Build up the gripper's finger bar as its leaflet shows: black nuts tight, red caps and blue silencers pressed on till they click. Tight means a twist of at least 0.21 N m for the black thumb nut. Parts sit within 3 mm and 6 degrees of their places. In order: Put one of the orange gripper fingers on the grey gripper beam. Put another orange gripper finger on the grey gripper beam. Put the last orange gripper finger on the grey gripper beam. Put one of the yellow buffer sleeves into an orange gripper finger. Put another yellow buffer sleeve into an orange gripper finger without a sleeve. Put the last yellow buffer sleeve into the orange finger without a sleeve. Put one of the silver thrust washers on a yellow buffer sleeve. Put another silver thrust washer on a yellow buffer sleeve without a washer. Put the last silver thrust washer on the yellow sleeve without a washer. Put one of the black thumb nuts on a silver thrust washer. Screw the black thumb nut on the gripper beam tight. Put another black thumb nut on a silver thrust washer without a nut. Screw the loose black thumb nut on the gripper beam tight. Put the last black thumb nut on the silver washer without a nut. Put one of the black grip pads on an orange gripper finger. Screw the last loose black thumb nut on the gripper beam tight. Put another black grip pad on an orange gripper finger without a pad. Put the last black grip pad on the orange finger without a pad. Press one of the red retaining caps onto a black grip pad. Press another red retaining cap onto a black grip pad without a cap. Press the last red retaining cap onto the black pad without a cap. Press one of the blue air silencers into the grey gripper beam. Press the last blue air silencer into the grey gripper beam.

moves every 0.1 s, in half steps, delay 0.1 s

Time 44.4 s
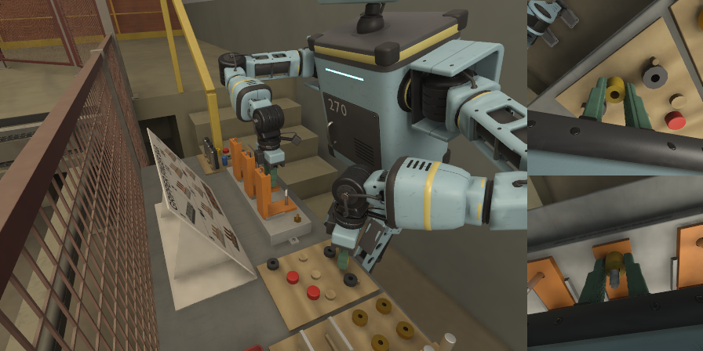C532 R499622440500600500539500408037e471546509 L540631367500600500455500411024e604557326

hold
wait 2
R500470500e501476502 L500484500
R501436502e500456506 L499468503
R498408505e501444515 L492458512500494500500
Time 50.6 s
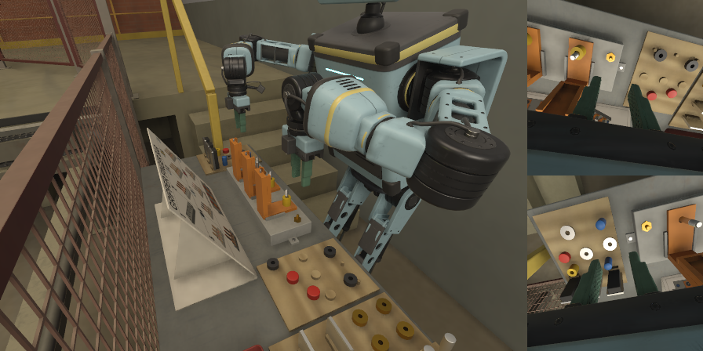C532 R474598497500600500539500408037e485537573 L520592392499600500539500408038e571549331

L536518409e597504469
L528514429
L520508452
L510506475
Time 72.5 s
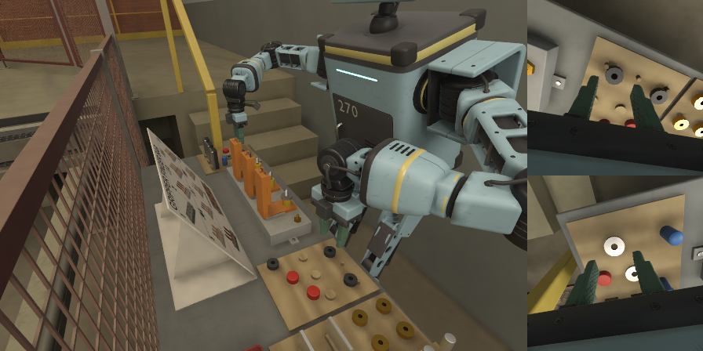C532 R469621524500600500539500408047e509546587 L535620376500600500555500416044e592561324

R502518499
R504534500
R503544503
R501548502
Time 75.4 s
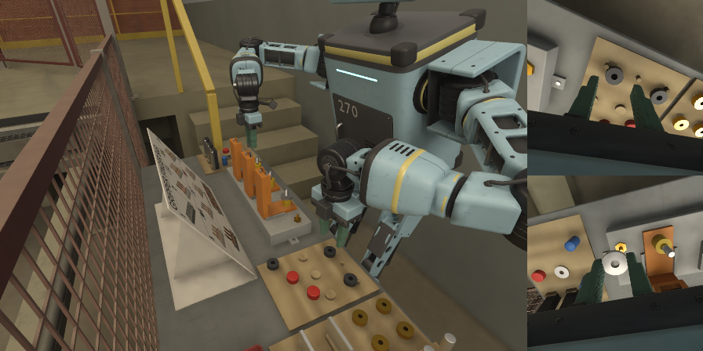C532 R486608479499600500539501408030e484538555 L535620376500600500555500416044e592561324

R535494401e464492394
R535490401
R535492401
R534492404
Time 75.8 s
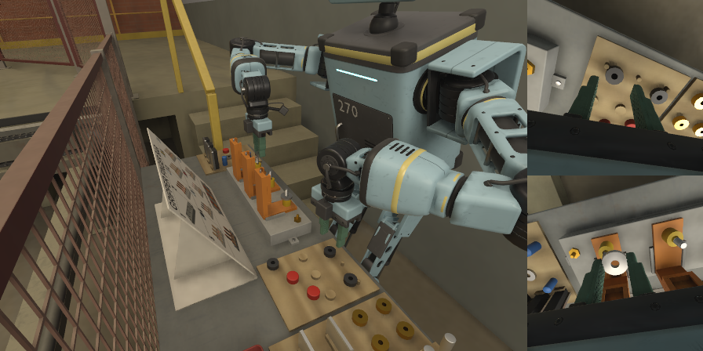C532 R493606457500600500539501408030e478537531 L535620376500600500555500416044e592561324

R533492412
R527498425e501494418
R517510450
R508520476
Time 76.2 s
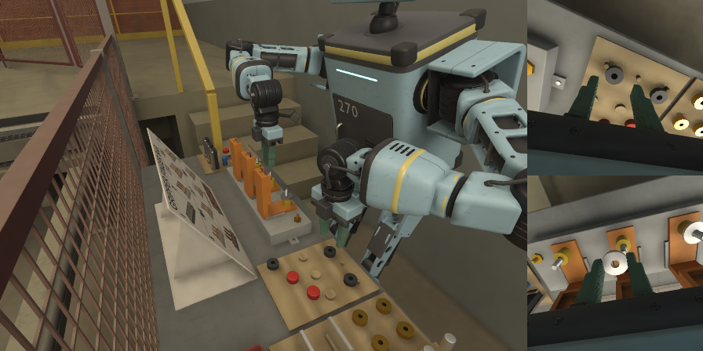C532 R499606441500600500539500408030e477536514 L535620376500600500555500416044e592561324

R503516490
R499506498
hold
hold
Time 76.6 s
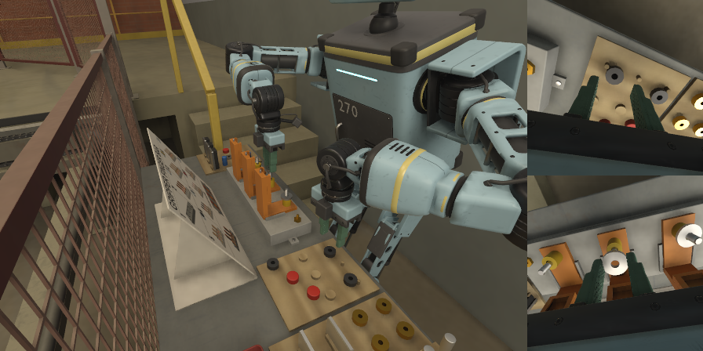C532 R499608440500600500539500408030e477538512 L535620376500600500555500416044e592561324

hold
R501506502
R501510502
R501512502
R501510502
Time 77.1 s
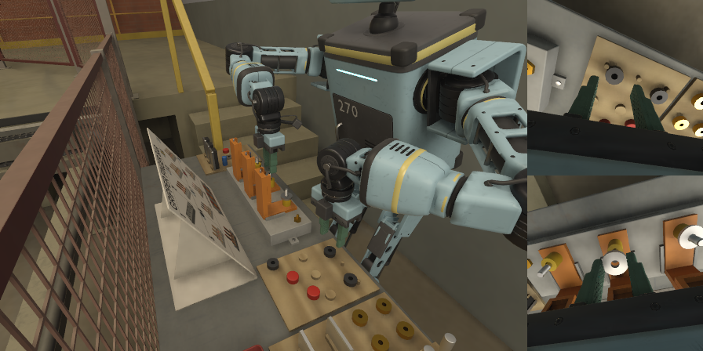C532 R499610441500600500539500408030e477539512 L535620376500600500555500416044e592561324

R500510500
R500512500
R500510500
R500506500
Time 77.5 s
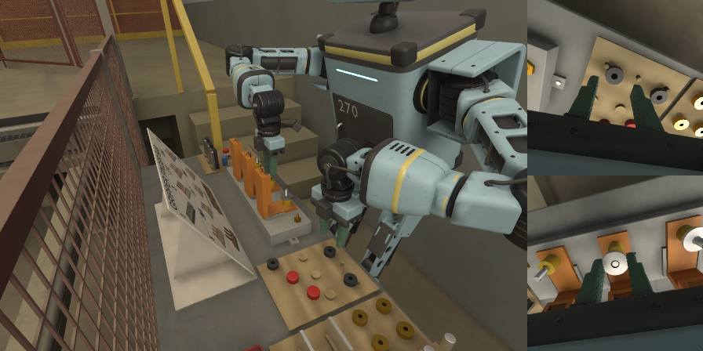C532 R499612441500600500539500408030e477540512 L535620376500600500555500416044e592561324

hold
hold
R500510500
R500522500
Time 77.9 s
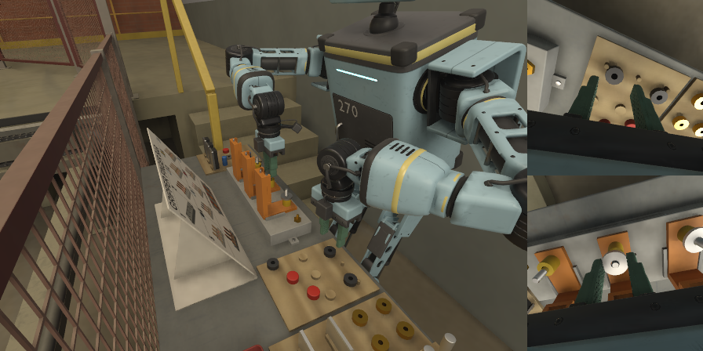C532 R499613441500600500539500408030e477541512 L535620376500600500555500416044e592561324

R500526500
R500520500
R500512500
hold
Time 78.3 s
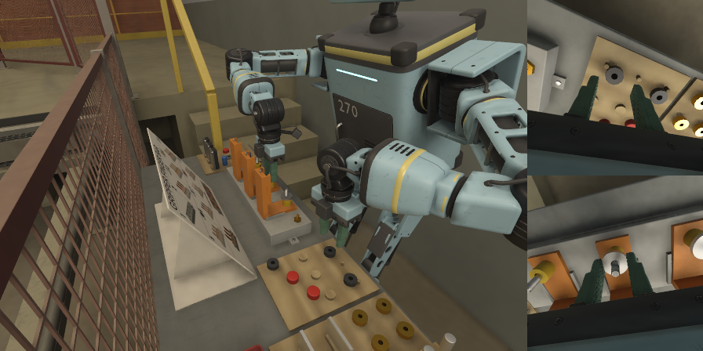C532 R499618441500600500539500408030e477543512 L535620376500600500555500416044e592561324

hold
R500502500500500500516
hold
hold
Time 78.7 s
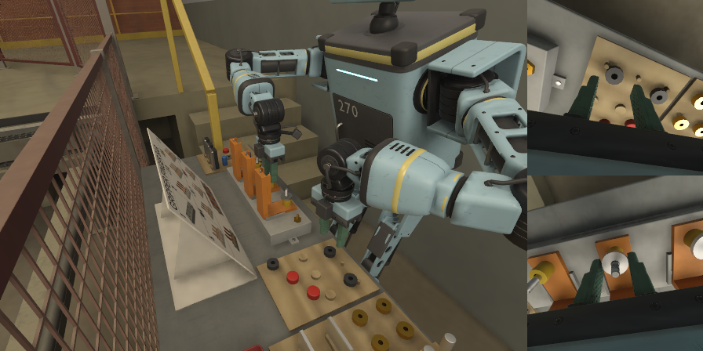C532 R499618441500600500539500408046e477544512 L535620376500600500555500416044e592561324

hold
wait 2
R500480500
R498458501
R493430509e502456516
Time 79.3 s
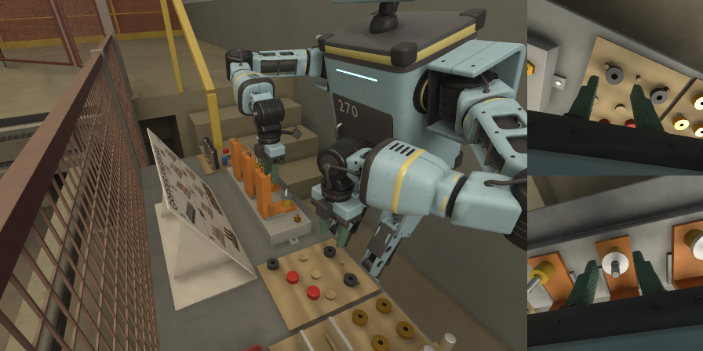C532 R499615441499600500539500408046e477541512 L535620376500600500555500416044e592561324

R489416521e503448531
R479430540e503458552
R467460558
R456494575
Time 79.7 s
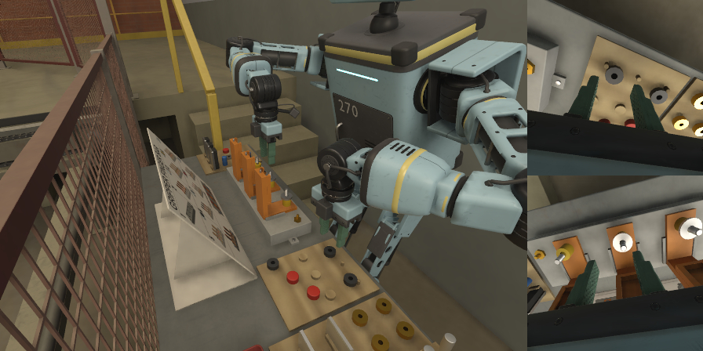C532 R496600447499600499539500408046e477533523 L535620376500600500555500416044e592561324

R449516586
R447530591
R449534590e521518593
R449534590e526516589
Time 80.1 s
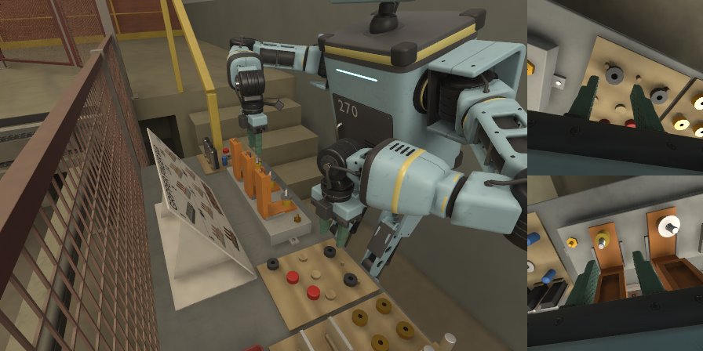C532 R485604466500600499539500408046e480537544 L535620376500600500555500416044e592561324

R449534590e530518583
R448536588e532522578
R446534589e536518572
R449536590502500499500
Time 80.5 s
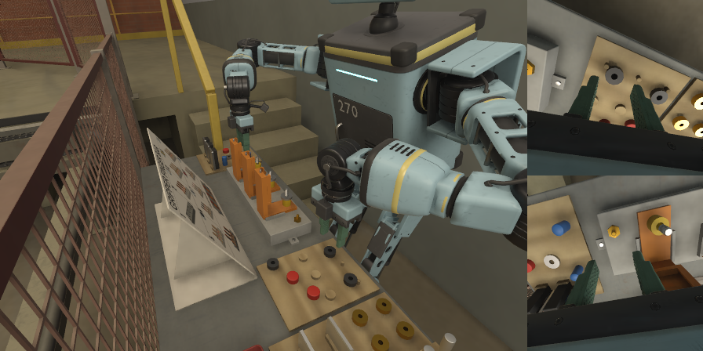C532 R474611485500600500539500408046e488541562 L535620376500600500555500416044e592561324

R448534588
R448534588
R449532586
R461526566
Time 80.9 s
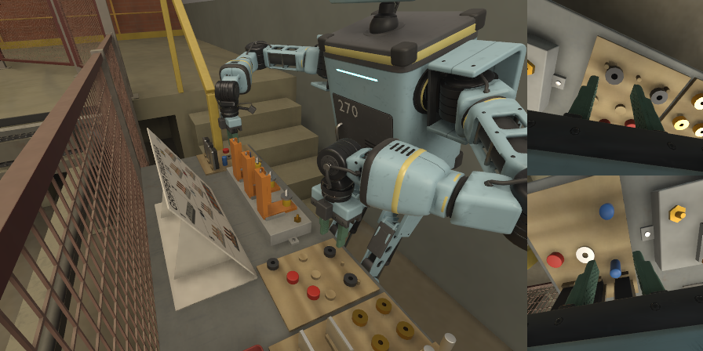C532 R462619505500600500539500408046e495545573 L535620376500600500555500416044e592561324

R473518547
R487508522
R496502506
hold
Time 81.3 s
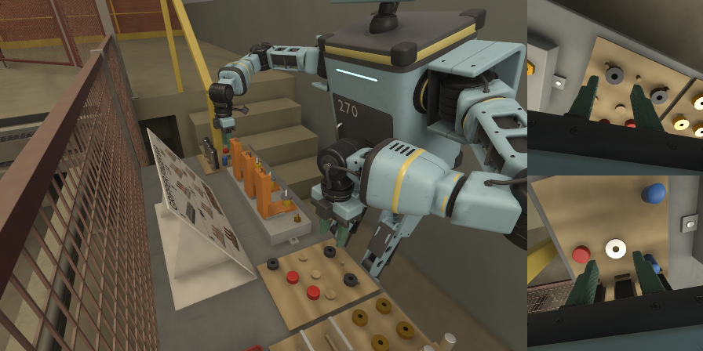C532 R458622513500600500539500408046e497546576 L535620376500600500555500416044e592561324

R500500500
R500502500
R500516500e496498495
R499534498
R499544496
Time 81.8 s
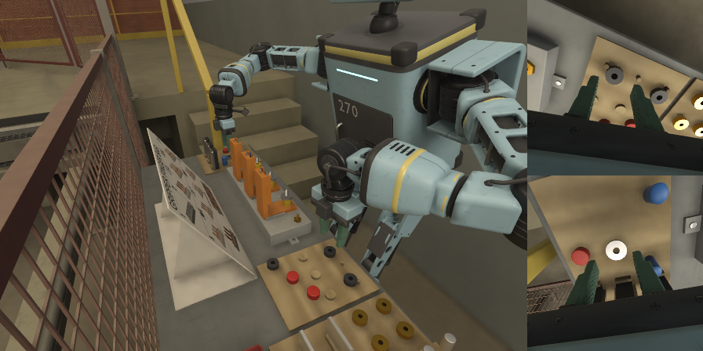C532 R458626513500600501539500408046e497546575 L535620376500600500555500416044e592561324

R501548497
R502540499
R500530500
R500516500
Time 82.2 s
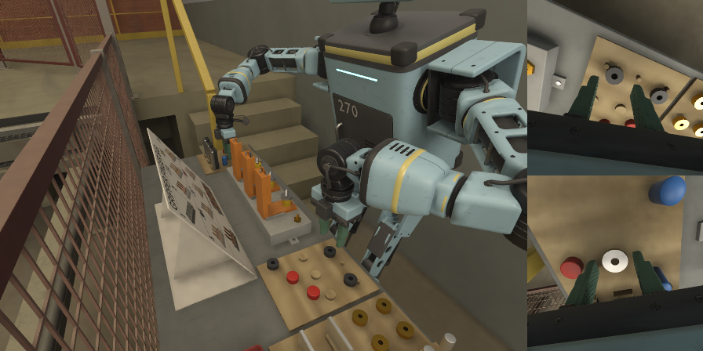C532 R458634513500600501539501408046e495549573 L535620376500600500555500416044e592561324

hold
hold
R500500500499500498460
R500500500499500498460
R500502500500500500460
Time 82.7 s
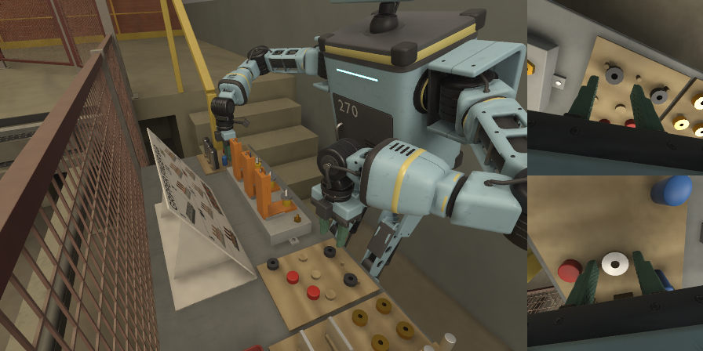C532 R458635513501600500539500408036e495550573 L535620376500600500555500416044e592561324

R500502500500500500490
R500502500500500500490
R500502500500500500490
hold
hold
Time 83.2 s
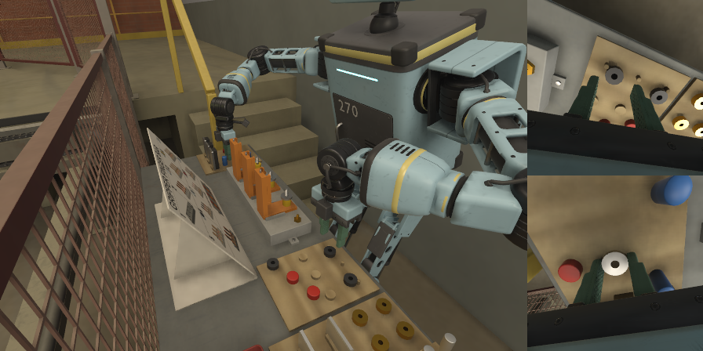C532 R458635513501600500539500408033e495550573 L535620376500600500555500416044e592561324

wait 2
R500486500 L499524498
R501468497 L497548499
R506446489 L499554498
R515436477e501476502 L500542500
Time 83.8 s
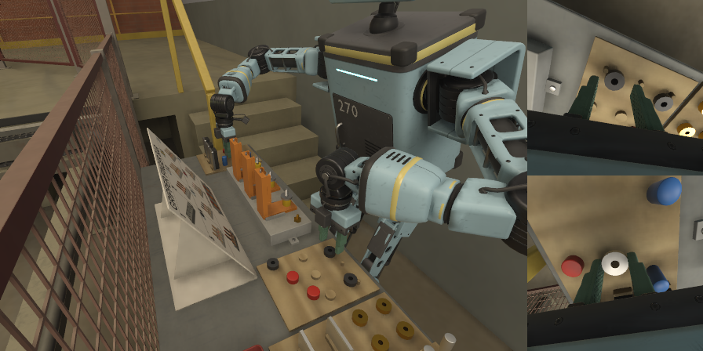C532 R458628512501600500539500408033e496548574 L534628375500600500555500416044e592564325

R530442454e489476487 L502524499
R545456433e479482474 L500508500500500500460
R553464422e472486461 L500502500500500500460
R554466417e467486453 L500500500500500500460
